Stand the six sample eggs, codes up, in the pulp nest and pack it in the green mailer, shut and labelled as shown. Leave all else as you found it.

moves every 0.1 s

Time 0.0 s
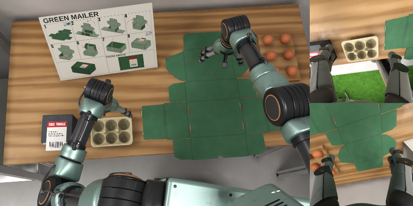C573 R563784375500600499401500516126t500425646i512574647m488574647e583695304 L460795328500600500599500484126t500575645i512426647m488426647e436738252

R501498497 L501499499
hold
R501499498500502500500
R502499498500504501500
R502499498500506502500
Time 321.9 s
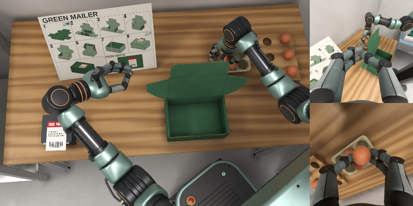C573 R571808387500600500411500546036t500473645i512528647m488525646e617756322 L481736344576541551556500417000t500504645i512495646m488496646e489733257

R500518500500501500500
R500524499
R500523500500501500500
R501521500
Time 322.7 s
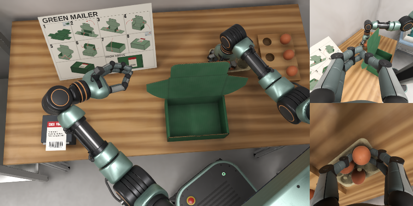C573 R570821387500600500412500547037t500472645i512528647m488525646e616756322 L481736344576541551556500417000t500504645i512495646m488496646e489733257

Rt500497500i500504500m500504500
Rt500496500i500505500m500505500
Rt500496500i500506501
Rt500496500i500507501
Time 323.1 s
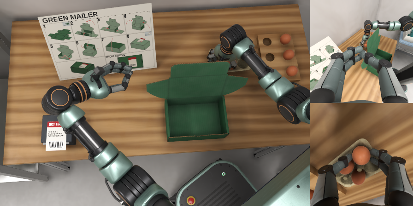C573 R570821387500600500412500547042t500470645i512529646m488530646e616756322 L481736344576541551556500417000t500504645i512495646m488496646e489733257

Ri500507501
Rt500497500i500507501
R501498499t500497500i500507501
R501489499t500497500i500507501
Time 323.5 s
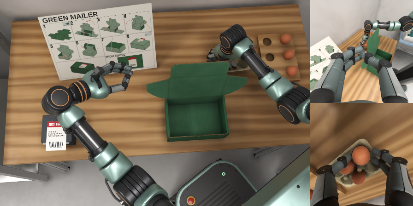C573 R570821387500600500412500547048t500467645i512535647m488531646e616756322 L481736344576541551556500417000t500504645i512495646m488496646e489733257

R503478500500501500500i500505501
R513466502500502500500t500499500i500498500
R526462503500503500500t500496500i500501499m500506500
R541471506500504500500i500500499
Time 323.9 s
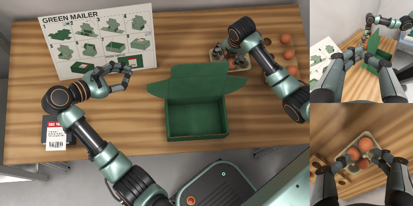C573 R577808388500600500413500550053t500464645i512536647m488533646e621756323 L480736344576541551556500417000t500504645i512495646m488496646e489733257

R552487508500505500500
R558497510500505500500
R558499509500504500500
R558499509500504500500
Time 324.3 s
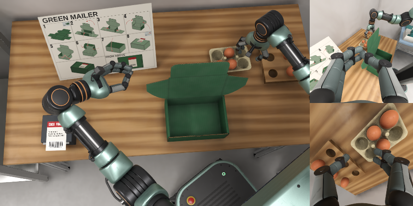C573 R600806392500600500417500556057t500462645i512537646m488536646e642755326 L481736344576541551556500417000t500504645i512495646m488496646e489733257

R556499508500505500500
R557499509500505500500
R558499509500504500500
R558499509500504500500
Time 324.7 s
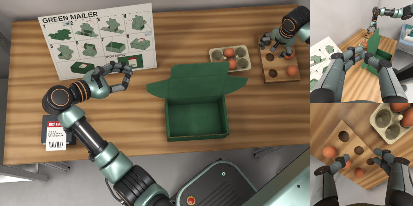C573 R624806396500600500421500561057t500462645i512537646m488536646e665746329 L481736344576541551556500417000t500504645i512495646m488496646e489733257

R556500508500505500500
R554507508500505500500
R548512507500504500500
R530510504
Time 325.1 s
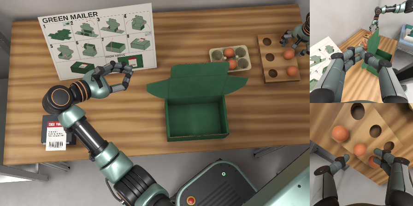C573 R645810400500600500425500566057t500462645i512537646m488536646e680735330 L481736344576541551556500417000t500504645i512495646m488496646e489733257

R510503500
hold
R499498498
hold
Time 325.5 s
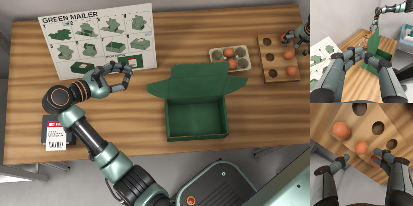C573 R646810400500600500425500566057t500462645i512537646m488536646e680734330 L481736344576541551556500417000t500504645i512495646m488496646e489733257

hold
hold
R499498498
hold
hold
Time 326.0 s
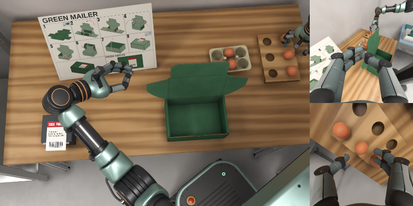C573 R646810400500600500425500566057t500462645i512537646m488536646e681734330 L481736344576541551556500417000t500504645i512495646m488496646e489733257

hold
R500516498
R501531498500501500500
R500533498
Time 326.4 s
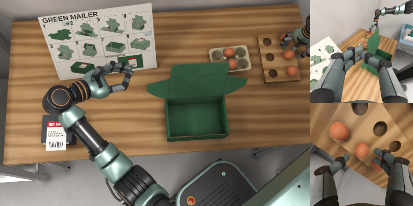C573 R646817400500600500425500566057t500462645i512537646m488536646e677738329 L481736344576541551556500417000t500504645i512495646m488496646e489733257

R500523499
R500511498
hold
R500499499
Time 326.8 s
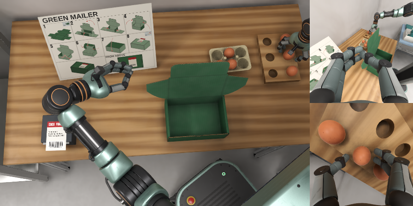C573 R646823400500600500425500566057t500462645i512537646m488536646e673742328 L481736344576541551556500417000t500504645i512495646m488496646e489733257

Rt500504500i500496500m500496500
Rt500512500i500488500m500488500
R500498499
Rt500504500i500497500m500497500
